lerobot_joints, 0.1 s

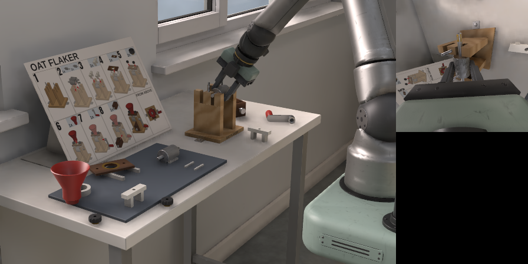R joints 43 26 18 109 26 18 -142, 584 -229 131, 55 0 -84, -84 0 -55, 35. Torso joints 514. Camera -352 1343 647, 51 -79 -33, -84 -55 1
{"j1.pos": 42.9, "j2.pos": 26.1, "j3.pos": 17.8, "j4.pos": 109.2, "j5.pos": 26.1, "j6.pos": 17.9, "j7.pos": -141.8, "grip.pos": 32, "t1.pos": 514.3}

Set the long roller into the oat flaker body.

{"j1.pos": 43.3, "j2.pos": 26.3, "j3.pos": 18.0, "j4.pos": 109.6, "j5.pos": 26.3, "j6.pos": 17.4, "j7.pos": -142.0, "grip.pos": 25, "t1.pos": 514.4}
